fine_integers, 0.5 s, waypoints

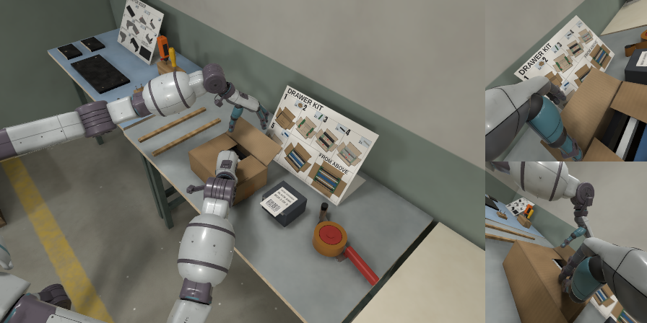R 844 -130 125, 38 33 -87, 66 56 50, 0, tips 19 49 148, 32 62 155, 5 64 154. L 1031 -9 157, 1 0 -100, -87 48 -1, 112, tips 21 8 153, 30 -124 155, 5 -124 154. Base. Camera 361 -809 1009, 44 55 -71, 78 -63 0
84362,-12950,12479,11863,25865,6983,0,1894,4911,14797,3184,6248,15485,498,6364,15448,103069,-885,15729,-15901,26973,-129,11205,2099,840,15315,2991,-12416,15476,537,-12393,15426,0,0,0

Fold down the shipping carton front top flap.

84235,-12922,12219,11870,25894,6964,0,2404,7140,13888,2972,4163,14400,615,5270,14876,98356,-1006,15858,-15907,26982,-138,11116,2097,783,15300,2999,-12459,15440,534,-12397,15421,-35,40,-1
